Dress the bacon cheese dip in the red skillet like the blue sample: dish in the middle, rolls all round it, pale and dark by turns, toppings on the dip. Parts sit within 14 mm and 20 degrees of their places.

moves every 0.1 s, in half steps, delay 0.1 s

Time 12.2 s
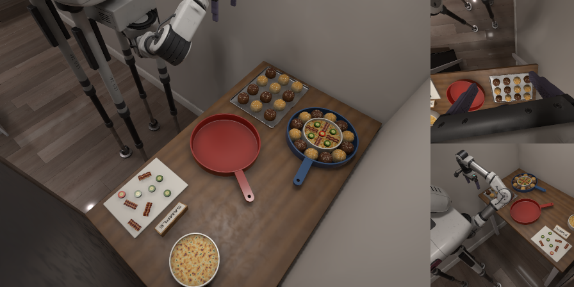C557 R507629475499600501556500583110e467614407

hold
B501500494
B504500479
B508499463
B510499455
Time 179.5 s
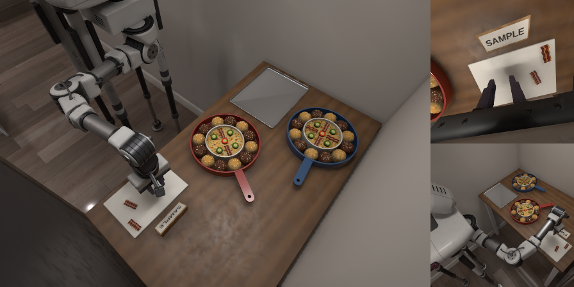C557 R449690327501600501431501428030e384646387

R433520419499482502500
R437522424499482502500
R451518442497488500500
R469512460498492499500
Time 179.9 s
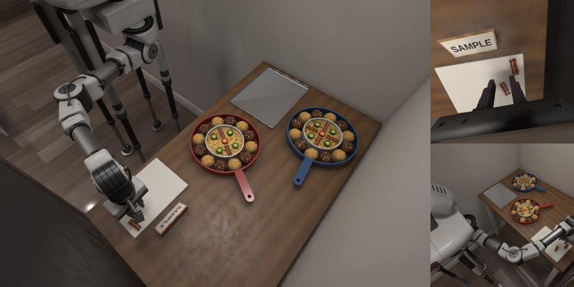C557 R435694310500600500440500420030e387647385

R487506481
hold
R503500500499500502500
hold
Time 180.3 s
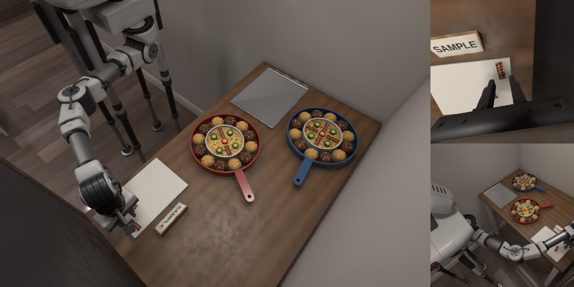C557 R431695305501600500443500418030e389648384

hold
R500500500
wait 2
R500508500
R500516500500498500500
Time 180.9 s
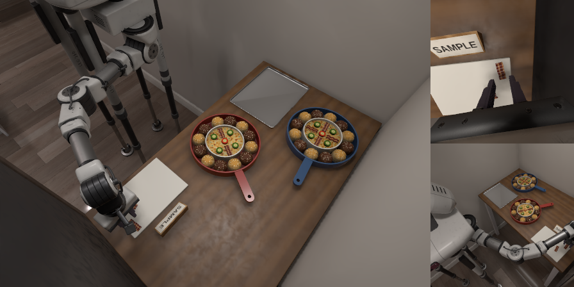C557 R431695305500600500443500418030e389648384

R501532498500496500500
R501540498500494500500
R500536500
R500524500
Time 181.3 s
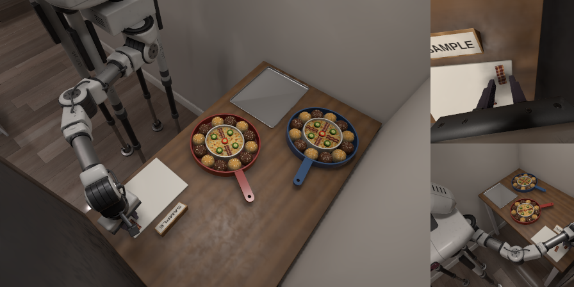C557 R431702304500600500446500416030e389651384

R500512500
hold
hold
R500500500500500500487
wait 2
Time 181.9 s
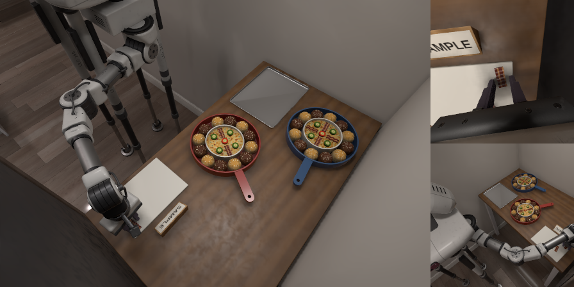C557 R431704304500600500446500416030e389653384

hold
hold
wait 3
R500484500
R500466503500498500500
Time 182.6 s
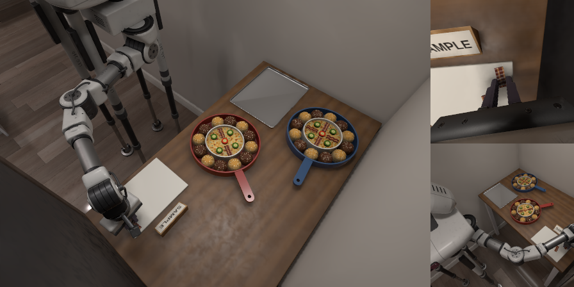C557 R431704305500600500446500416017e389652384

R507446510500492500500
R519436521500484500500
R538444540500478500500
R554462559502474501500
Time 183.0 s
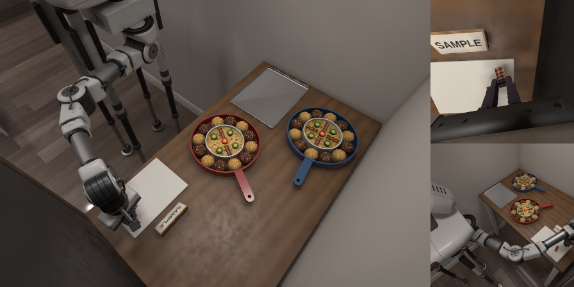C557 R434693307500600500453500412017e388646385

R566482573502474501500e483502510
R571494579500474500500e485506507
R573502580500472500500
R574502581503472500500
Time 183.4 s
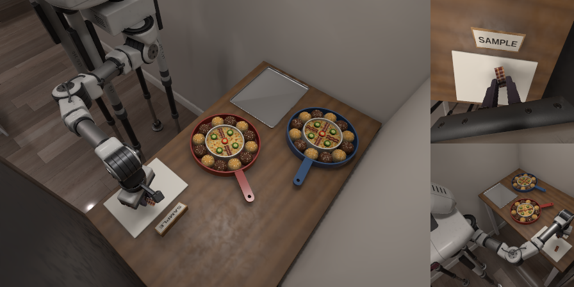C557 R445689320500600499468499405017e385646386

R574502581503472500500
R574502581501472498500
R574500581500472500500
R574500581500472500500
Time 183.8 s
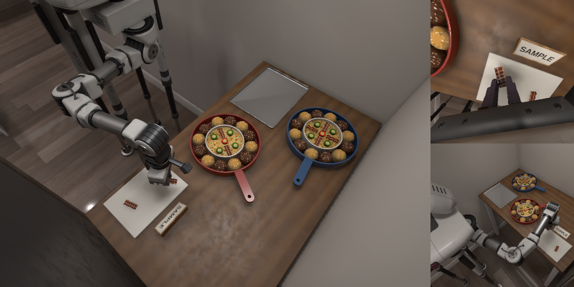C557 R461689337500600500488500401017e386646386

R574502581502472501500
R573504580503474500500
R574508579501472498500
R574510579501472498500e543512482
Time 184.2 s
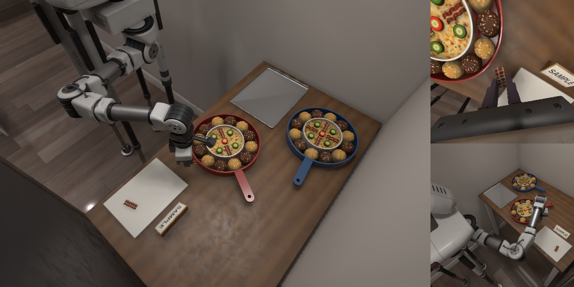C557 R476690354500600500508500400017e392646383

R569514578500474500500
R566516573500476500500
R549514555500482500500
R533508536500488500500
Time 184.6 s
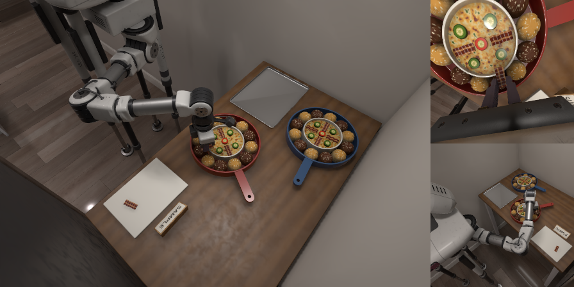C557 R490692370500600499526499404017e402647380

R515504516
hold
R500500500
hold
hold
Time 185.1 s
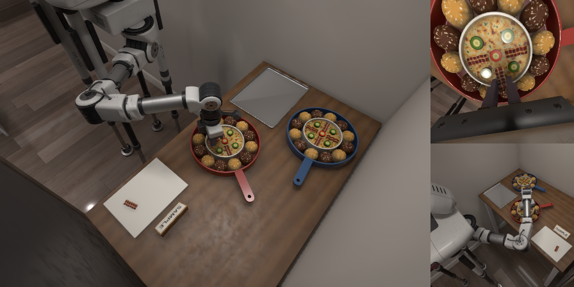C557 R495693375500600499532499405017e405647379

R502510501
R502522501503500500500
R502528501
R501526498500500500505
R500516500
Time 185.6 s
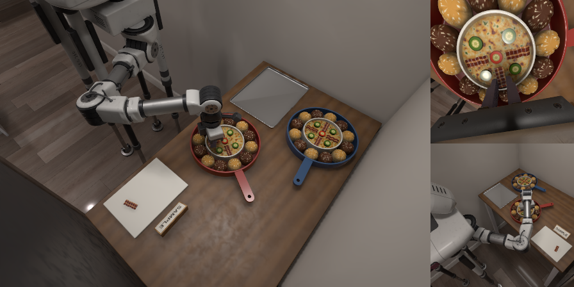C557 R495697376500600501532501405017e405649379

hold
hold
hold
hold
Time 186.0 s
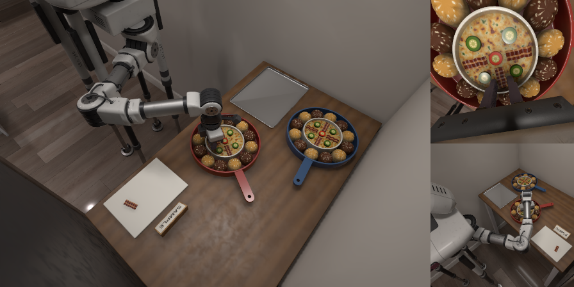C557 R495699376500600500532500405022e405650379

R500484500
R497470498500500500507
R487460488500506500500
R470460473500514500500
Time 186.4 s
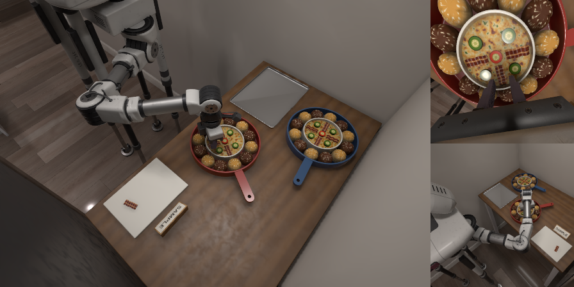C557 R494694375500600500530500405029e405647379

R447468454500520500500
R428482440500522500500
R416494431500526500500e433478528
R416498429500526500500e439472530
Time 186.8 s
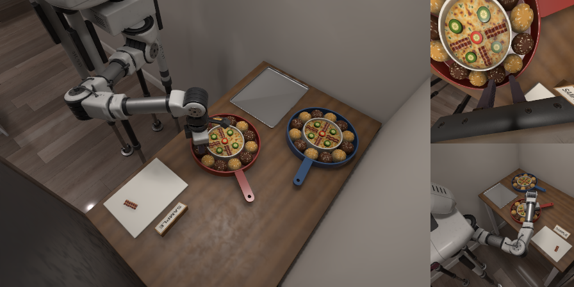C557 R483689365500600500517500402029e397646382

R417498430500526500500
R417500430500526500500
R416502429500526500500
R415500430500526500500
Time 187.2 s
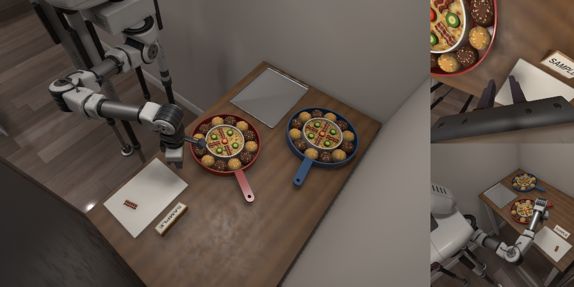C557 R465689350501600500498500400029e385642387

R415502430499526502500
R416504429499526502500
R417510430500526500500
R419516431500526500500
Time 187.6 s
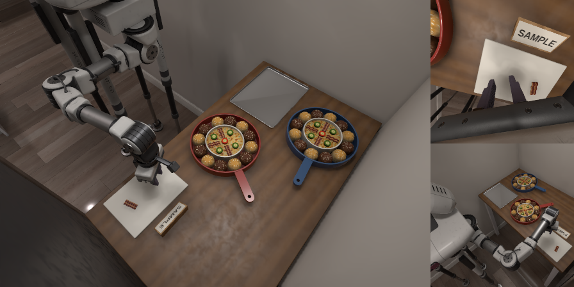C557 R448690335500600500479500402029e378643391

R422520433500526500500
R426522439499524502500
R443518453499518502500
R464512468499510502500
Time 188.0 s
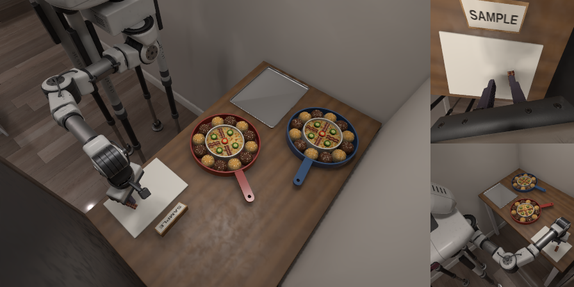C557 R432694322500600501462501407029e376645392

R483506485
hold
R500500500498500499500
hold
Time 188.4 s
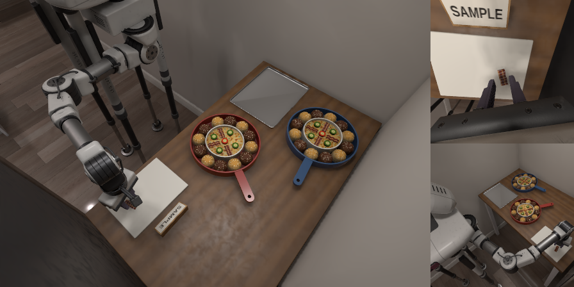C557 R429696320500600501460500408029e376646392

hold
R503508500
R503516500500502500500
R503530500500504500500
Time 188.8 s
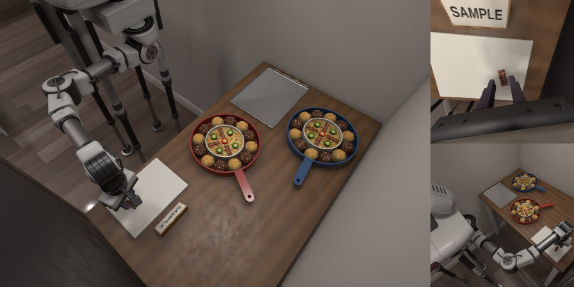C557 R429697319500600500460500408029e376646392

R501538498500504500500
R501536498
R500524500
R502512501
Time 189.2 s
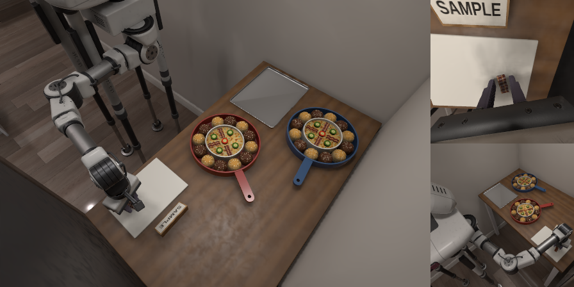C557 R430704319500600500458500409029e376650392

R500504500
hold
R500500500500502500488
hold
hold
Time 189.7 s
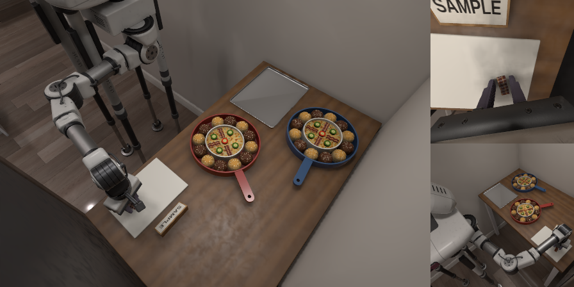C557 R430704319500600500457500410029e376650392

hold
hold
hold
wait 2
R500484500
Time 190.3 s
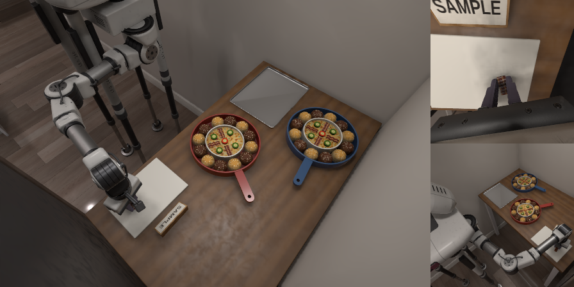C557 R430704319500600500457500410018e376650392

R502466501500498500500
R511444508500492500500
R526434519500486500500
R548442535500482500500
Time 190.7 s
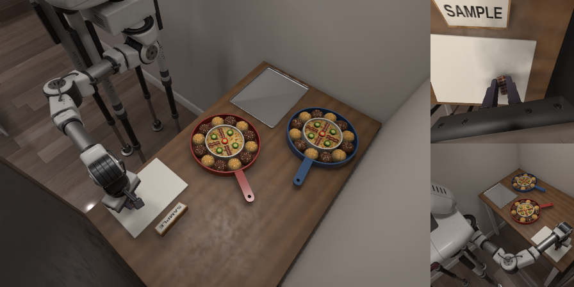C557 R431696320500600500460500408018e376645392

R568464550502482501500
R584484559502480501500
R590496563500480500500
R593500566500478500500
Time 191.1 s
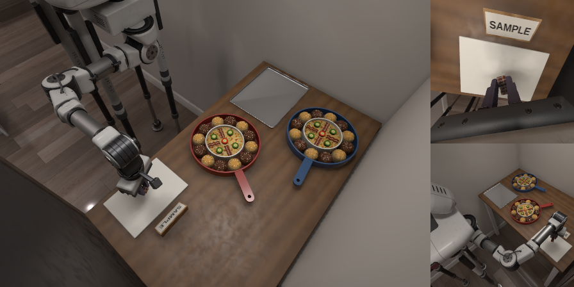C557 R443689329500600500471500404018e379642391

R592500564500478500500e531504481
R592500564500478500500
R592502564501480498500
R592502564501480498500
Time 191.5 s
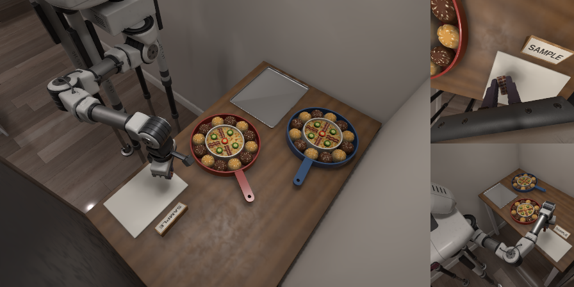C557 R462689343500600500487500401018e385642387

R592500564500478500500
R590500566500478500500
R592500567501480498500
R592502564501480498500
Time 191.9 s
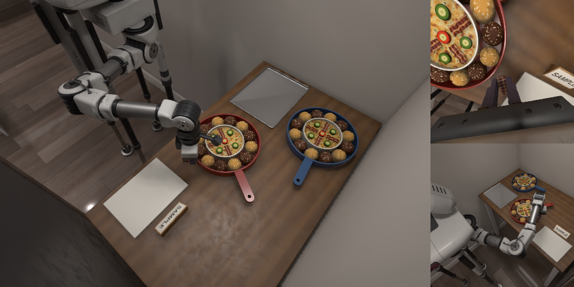C557 R481689356500600499502499400018e396641383

R592502564500478500500
R592506564500478500500
R592510564500478500500
R588514562500480500500
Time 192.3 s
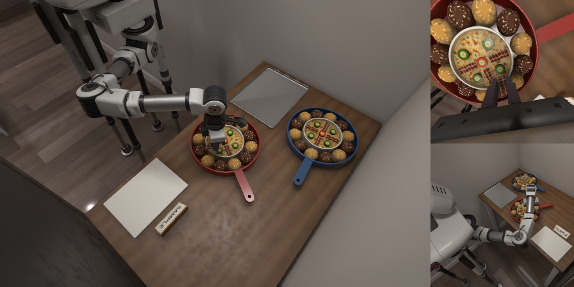C557 R500690370500600500517500402018e411640379

R582514557501482498500
R564512544501486498500
R540510529500490500500
R519504514500496500500
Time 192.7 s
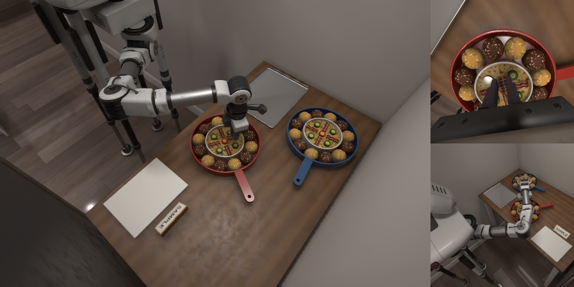C557 R517693382500600500530500405018e427641378

hold
R500500500
hold
hold
hold
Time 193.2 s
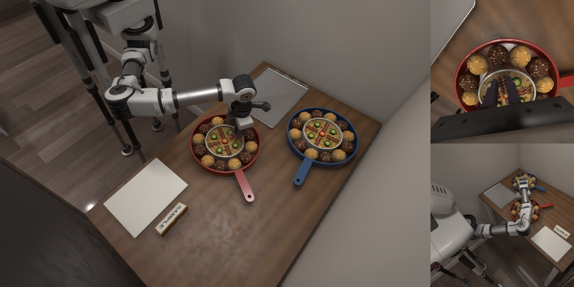C557 R519693384500600500532500405018e429641378

R498510499
R498522499
R498530499
R498528499500500500505
R500516500
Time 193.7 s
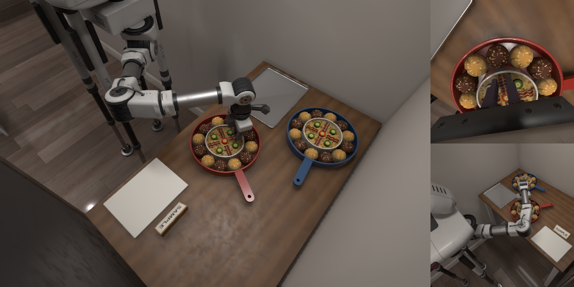C557 R519697383500600500532500405018e429643377

R500506500
hold
hold
hold
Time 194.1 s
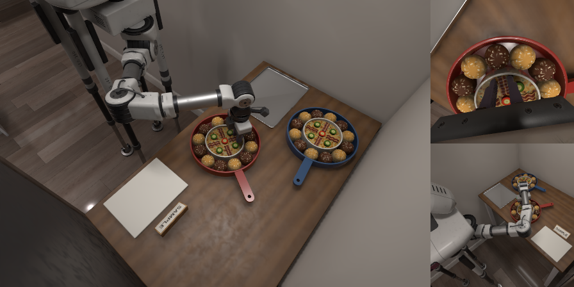C557 R519699383500600500532500405023e429644377

R500484500
R499468502500500500540
R495444504500500500540
R487428511500500500540e491472506
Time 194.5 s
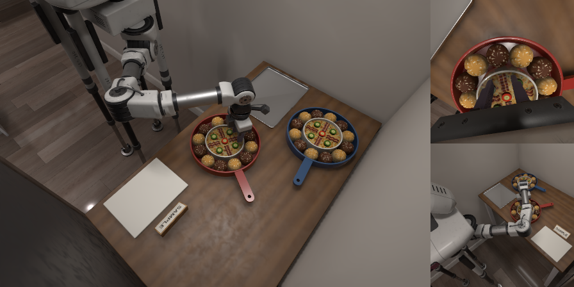C557 R519695384500600500532500405044e429642377

R468426524500500500540
R447440538500500500540
R429458550500500500530
R419474557
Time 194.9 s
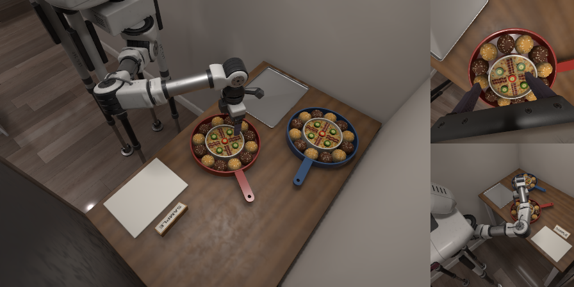C557 R511681389500600500532500405102e423636379

R414484561
R414490564
R414492564
R414494564
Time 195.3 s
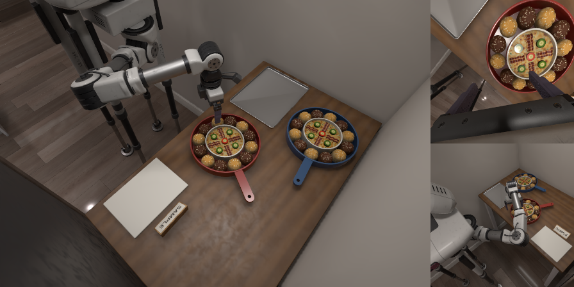C557 R491677403501600499532499405110e404633382

R416494560
R422494557
R441494544
R462496529
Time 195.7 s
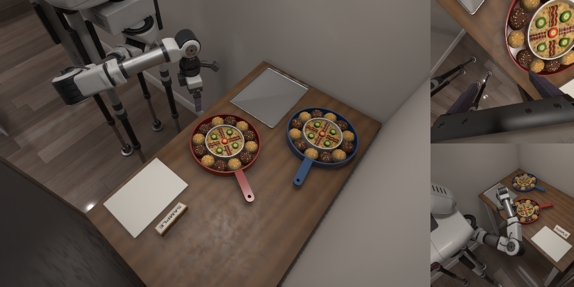C557 R476676414501600499532499405110e393634386

R481500513
hold
R500500500
hold
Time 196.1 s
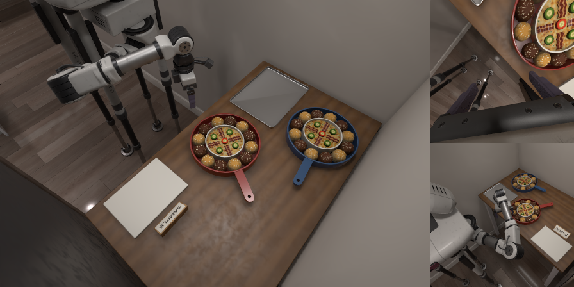C557 R473675416501600500532500405110e389634388

hold
hold
hold
hold
